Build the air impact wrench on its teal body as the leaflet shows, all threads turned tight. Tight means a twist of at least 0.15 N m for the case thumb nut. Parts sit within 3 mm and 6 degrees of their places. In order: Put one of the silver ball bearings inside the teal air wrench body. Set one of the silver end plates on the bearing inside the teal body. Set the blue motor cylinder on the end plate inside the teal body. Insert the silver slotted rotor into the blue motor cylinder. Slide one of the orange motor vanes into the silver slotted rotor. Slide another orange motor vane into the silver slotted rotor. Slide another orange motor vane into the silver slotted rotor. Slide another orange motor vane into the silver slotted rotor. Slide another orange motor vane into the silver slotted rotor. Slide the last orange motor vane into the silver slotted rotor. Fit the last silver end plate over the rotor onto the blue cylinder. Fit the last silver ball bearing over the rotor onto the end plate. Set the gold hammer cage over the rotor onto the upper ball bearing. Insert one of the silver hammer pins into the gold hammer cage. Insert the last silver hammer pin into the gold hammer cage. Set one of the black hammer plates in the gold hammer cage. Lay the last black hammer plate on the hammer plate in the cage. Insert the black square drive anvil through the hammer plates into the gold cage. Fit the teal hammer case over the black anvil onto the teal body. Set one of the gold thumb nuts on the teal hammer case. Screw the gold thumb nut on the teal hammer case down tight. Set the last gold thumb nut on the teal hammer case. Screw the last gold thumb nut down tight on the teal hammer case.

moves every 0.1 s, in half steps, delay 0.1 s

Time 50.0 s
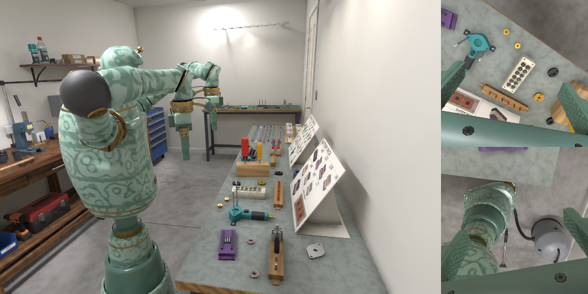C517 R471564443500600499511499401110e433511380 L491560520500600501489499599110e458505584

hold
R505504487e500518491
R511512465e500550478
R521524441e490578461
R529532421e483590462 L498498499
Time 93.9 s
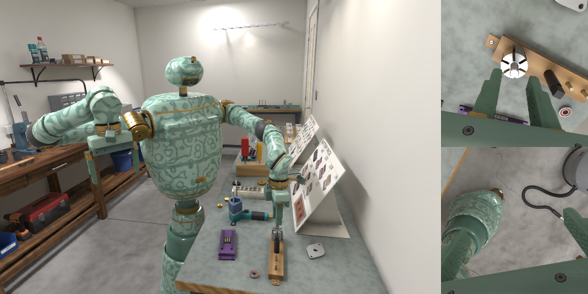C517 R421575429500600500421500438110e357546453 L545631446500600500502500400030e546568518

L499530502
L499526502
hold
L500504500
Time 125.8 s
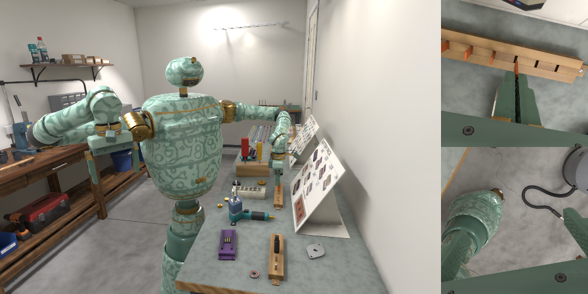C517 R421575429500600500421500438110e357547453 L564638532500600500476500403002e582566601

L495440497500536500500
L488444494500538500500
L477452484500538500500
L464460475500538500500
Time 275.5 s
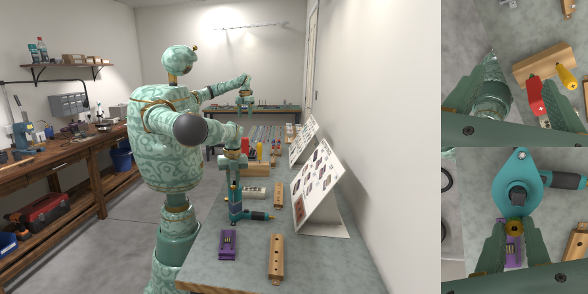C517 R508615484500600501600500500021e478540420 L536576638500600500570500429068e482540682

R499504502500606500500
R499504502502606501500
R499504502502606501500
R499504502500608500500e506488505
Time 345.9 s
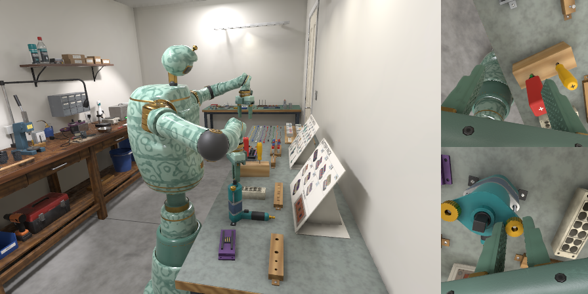C517 R512615502500600500484499599021e492555432 L536576638500600500570500429068e482540682

R500498500501606498500
R500498500500606500500
R500498500500606500500
R501498498500608500500
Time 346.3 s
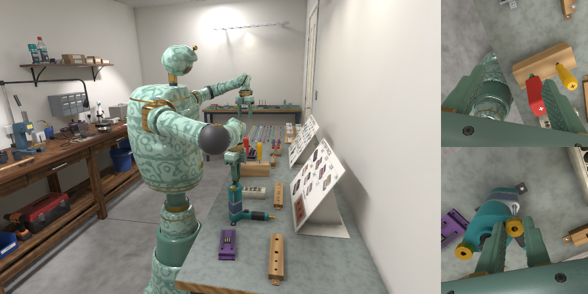C517 R512615503500600500559500581021e493551432 L536576638500600500570500429068e482540682

R501498498500606500500
R501498498500606500500
R501498498498608499500
R500498500498608499500e504490502
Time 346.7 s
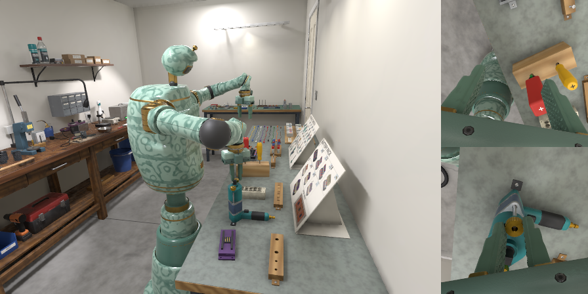C517 R512615503500600501599500516021e494547433 L536576638500600500570500429068e482540682

R500498500501608498500
R498498499501604498500
R498498499500606500500
R498498499500606500500
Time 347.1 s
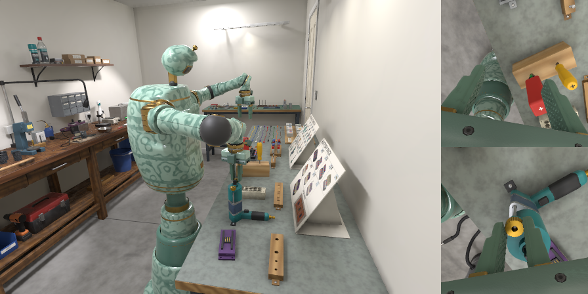C517 R513615502500600501580500440021e495544433 L536576638500600500570500429068e482540682

R498498499500606500500
R498498499500608500500
R498498499500606500500
R498498499500608500500
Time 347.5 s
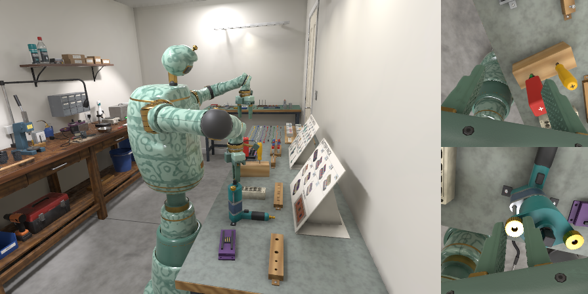C517 R513615502500600500515500401021e495540434 L536576638500600500570500429068e482540682

R497496501500606500500
R499496502500604500500
R499496502500608500500
R499496502500600500500
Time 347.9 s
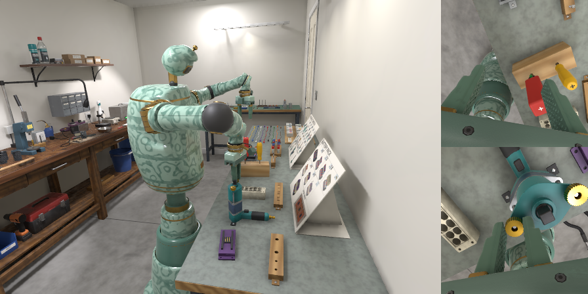C517 R513615502500600500441500420021e496536435 L536576638500600500570500429068e482540682

R499496502500564500500
hold
hold
hold
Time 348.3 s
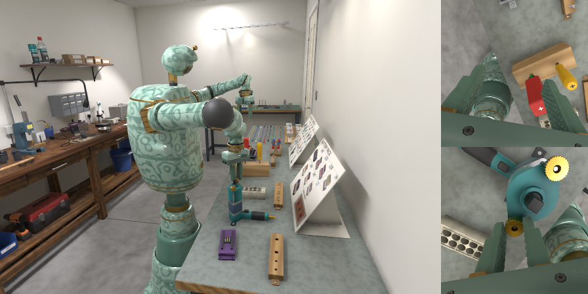C517 R513615502500600500415500448021e497533436 L536576638500600500570500429068e482540682

R499496502500500500510
R499496502501500498508
hold
R498500499500500500500
R498500499499492502500
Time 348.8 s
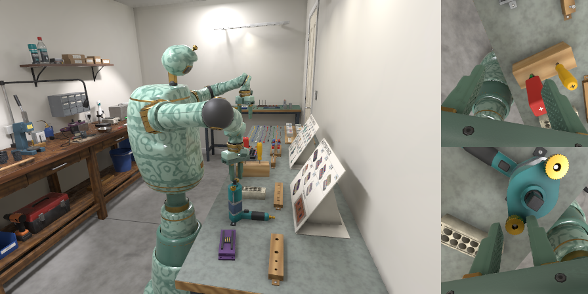C517 R513615503500600500415501448029e497533436 L536576638500600500570500429068e482540682

R500496500500476500500
R500496500500450500500
R498498499500418500500
R498500499500396500500
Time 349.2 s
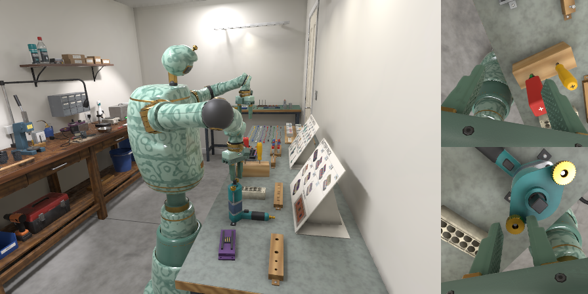C517 R512614502500600500426500432029e496533436 L536576638500600500570500429068e482540682

R500500500500390500500
R500500500500388500500
R498500499499390502500e496526494
R498498499498388499500
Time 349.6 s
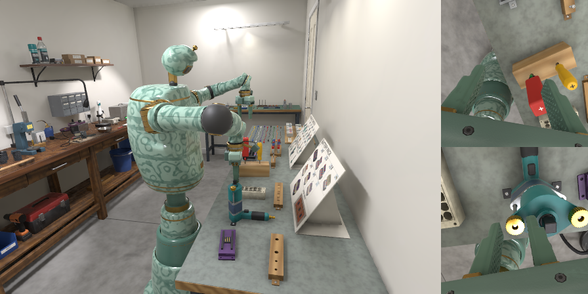C517 R513614502500600501496501400029e496537434 L536576638500600500570500429068e482540682

R500500500500388500500
R500500500500388500500
R500500500500390500500
R500498500498388499500
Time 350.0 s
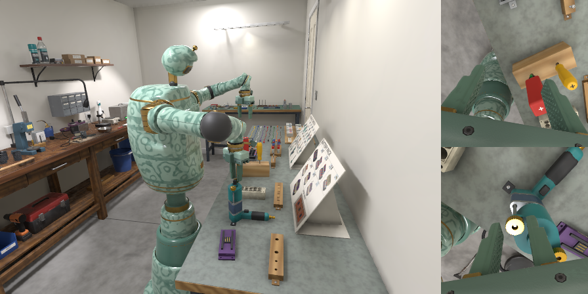C517 R512614502500600501571501429029e495542433 L536576638500600500570500429068e482540682

R498500499498388499500
R498500499500388500500
R500500500499390502500
R500500500499388502500
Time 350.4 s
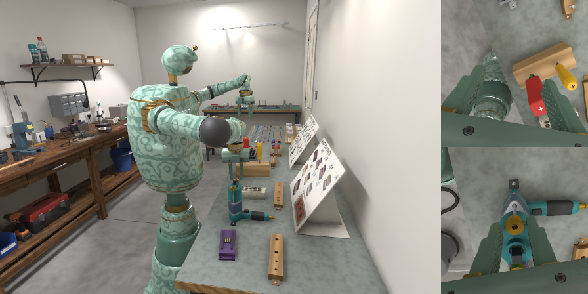C517 R512614502500600500600500504029e494546432 L536576638500600500570500429068e482540682

R500500500500388500500
R499498497500390500500
R498498499500390500500
R500500500500390500500e496526500
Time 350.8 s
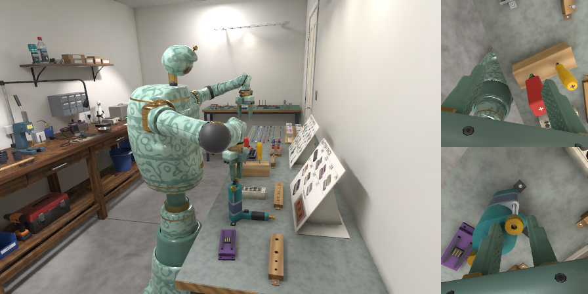C517 R513614502500600500564500576029e493550432 L536576638500600500570500429068e482540682

R500500500500390500500
R498500499500390500500
R498500499500388500500
R500500500500404500500
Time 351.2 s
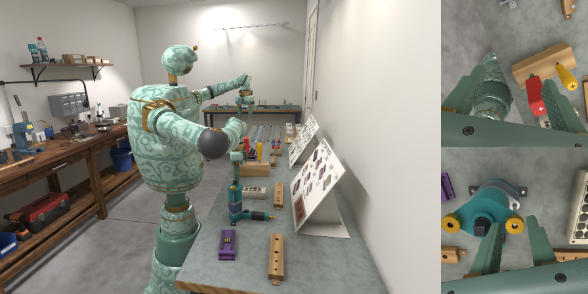C517 R513614502500600500488500599029e492554432 L536576638500600500570500429068e482540682

R500500500500434500500
R499502502500464500500
R497508501500486500500
R498510499
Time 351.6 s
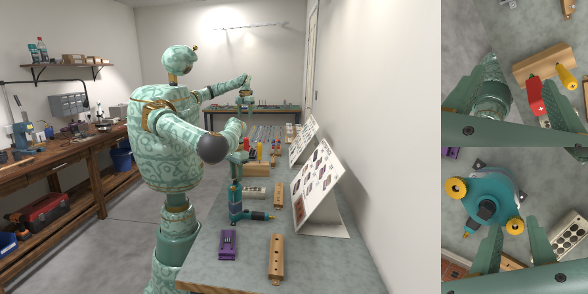C517 R513615502500600500440500580029e492557432 L536576638500600500570500429068e482540682

hold
hold
R500498500500500500471
hold
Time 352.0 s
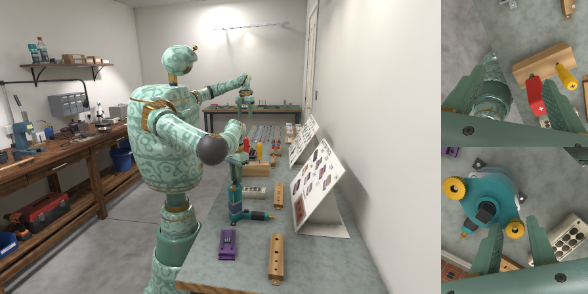C517 R512616502500600500439500579029e491558432 L536576638500600500570500429068e482540682

hold
hold
R500500500500508500500
R500498500500544500500
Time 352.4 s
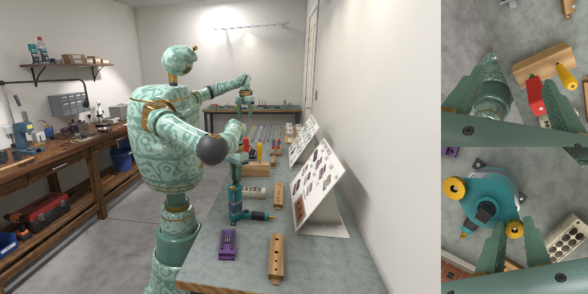C517 R512616502500600500439500579021e491558432 L536576638500600500570500429068e482540682

R500498500500584500500
R500498500500602500500
R500498500499606497500
R500498500499606497500
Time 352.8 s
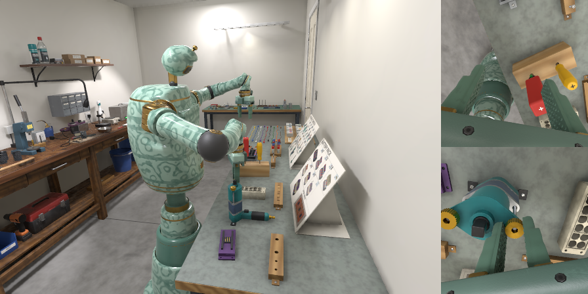C517 R512616502500600500494499600021e492555432 L536576638500600500570500429068e482540682

R500498500500606500500
R500498500502608501500
R500498500500608500500e504488502
R498498499500606500500
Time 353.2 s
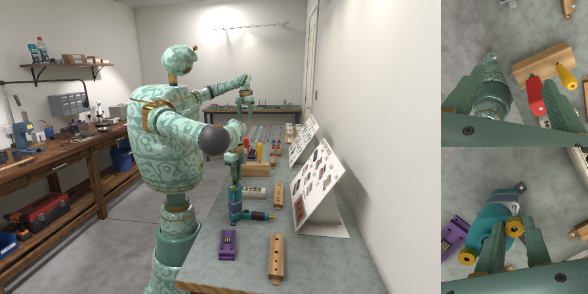C517 R513616502500600501567499575022e493551432 L536576638500600500570500429068e482540682

R500498500500608500500
R500500500500608500500
R500498500500608500500
R500498500500606500500
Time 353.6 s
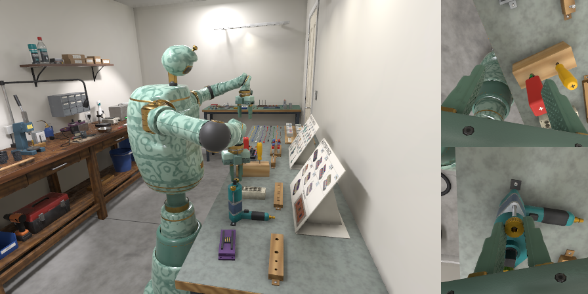C517 R513616502500600500600500505022e494548432 L536576638500600500570500429068e482540682

R500498500500606500500
R500498500501608498500
R500498500501598498500
R500500500500562500500
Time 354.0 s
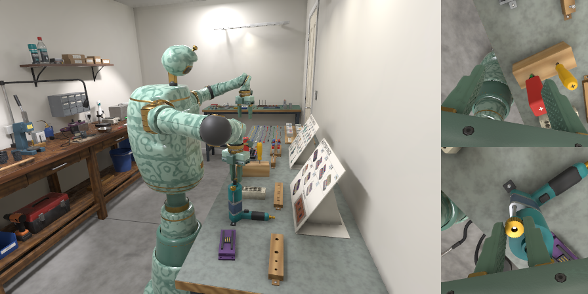C517 R512616502500600500575500434022e495544433 L536576638500600500570500429068e482540682

R500500500500526500500
hold
hold
R500500500500500500510
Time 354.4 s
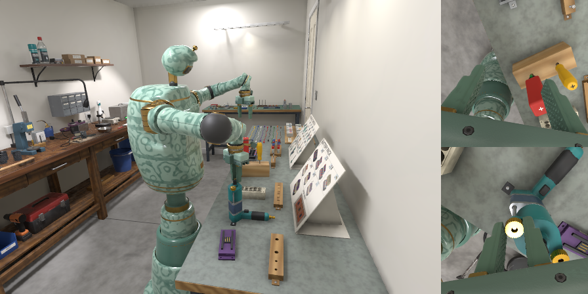C517 R513616502500600500561500421021e495543433 L536576638500600500570500429068e482540682

R500500500500500500508
hold
hold
R498496499500498500500
R498488499500484500500
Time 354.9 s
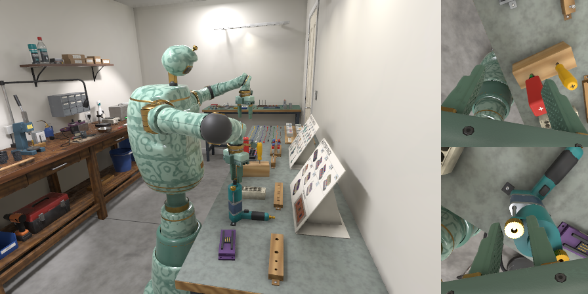C517 R513616502500600500561500421029e495543433 L536576638500600500570500429068e482540682

R498480499500464500500
R499484502500432500500
R500492500500404500471
R500500500498392499500
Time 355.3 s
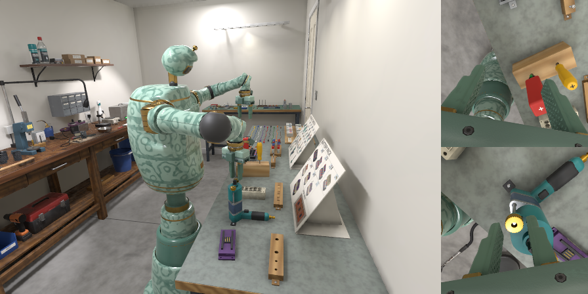C517 R512613502500600501581500441029e494542433 L536576638500600500570500429068e482540682

R500502500498394499500
R500506500500434500500
R498510499499476502500e498520499
R498512499500496500500e498516499
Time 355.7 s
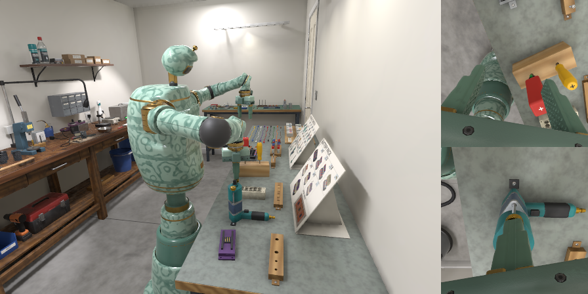C517 R513614502500600500600500504000e494546432 L536576638500600500570500429068e482540682

R498514499500502500500
R498520499500516500500
R498526499500536500500
R498528499500570500500
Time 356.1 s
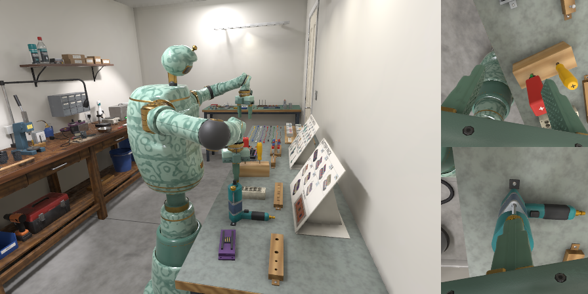C517 R513614502500600500600500503000e494547432 L536576638500600500570500429068e482540682

R498528499499600502500
R503500499500492500510
R503500499500448500505
hold
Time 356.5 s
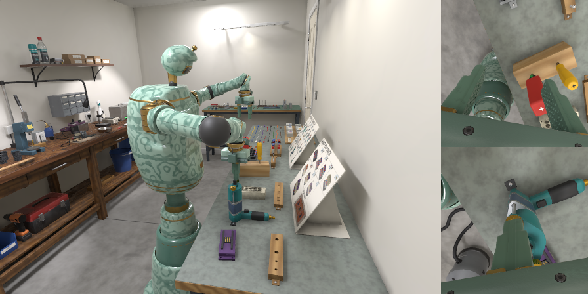C517 R513614502500600500596500472000e494545433 L536576638500600500570500429068e482540682

hold
hold
R496500498
R495500497500498500500
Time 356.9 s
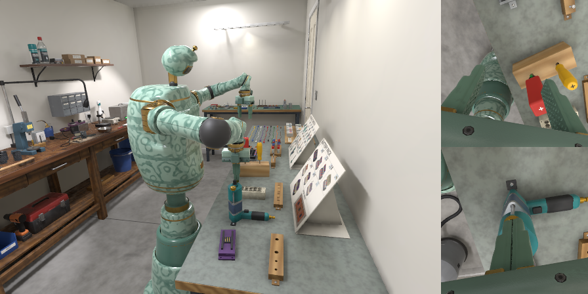C517 R513614502501600500599499484000e494546432 L536576638500600500570500429068e482540682

R495496497500484500500
R496492498499466502500
R498494499499434502500
R499498502500402500500
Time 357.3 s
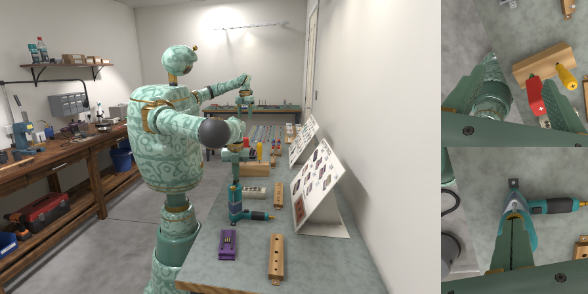C517 R512613502500600500600500496000e494546432 L536576638500600500570500429068e482540682

R500500500498390499500
R500500500498394499500
R500506500500432500500
R500510500
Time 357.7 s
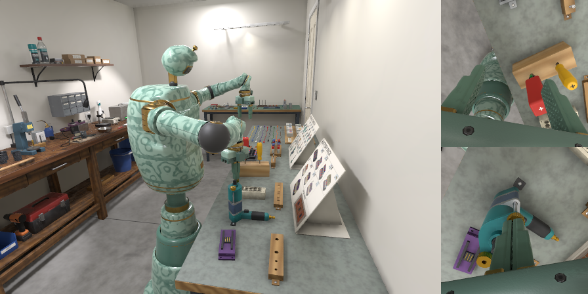C517 R512613502500600500576500565000e493549432 L536576638500600500570500429068e482540682

R498512499
R498516499500504500500
R498520499500516500500
R498524499499536502500
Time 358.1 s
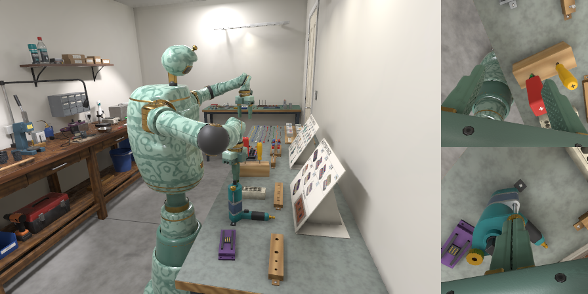C517 R512614502501600501569499572000e493551432 L536576638500600500570500429068e482540682

R498526499500570500500
R499526502500598500500
R499526502500612500500
R501526503502608501500e503506504
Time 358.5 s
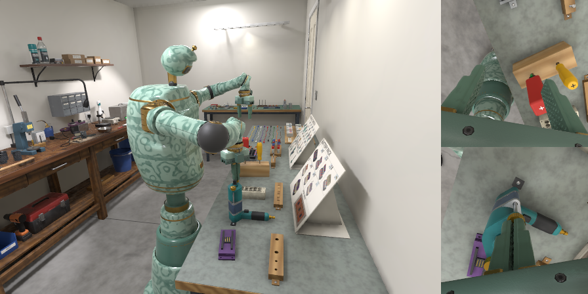C517 R512614502501600500594499535002e493548432 L536576638500600500570500429068e482540682

R503526504501572498500e501514503
R504526505501532498500
hold
R506526505500504500500
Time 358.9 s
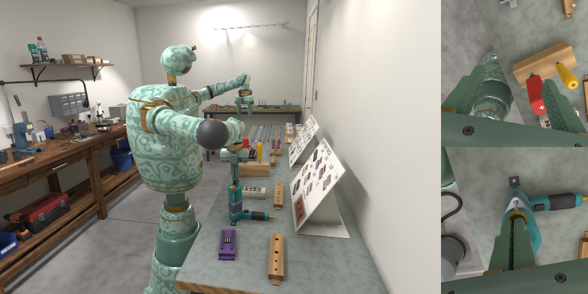C517 R511614501500600500599500485002e493547432 L536575638500600500570500429068e482540682

hold
R506524505
R506512505
R506502505501500498500
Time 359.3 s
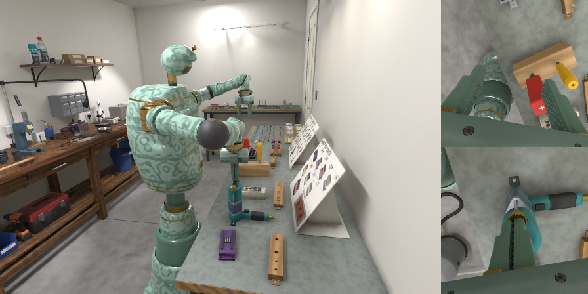C517 R511614501500600500599500485002e493547432 L536575638500600500570500429068e482540682

R506496505501488498500
R503492504500468500500
R497494501500434500500
R498498499500404500500
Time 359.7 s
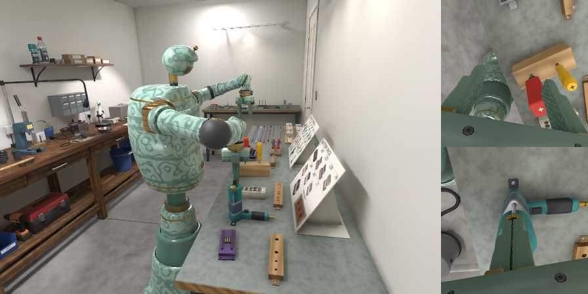C517 R513613502500600500600500496000e494547432 L537576638500600499571500429068e482540682

R501500498500390500500
R501500498500394500500
R500504500500432500500
R497510501
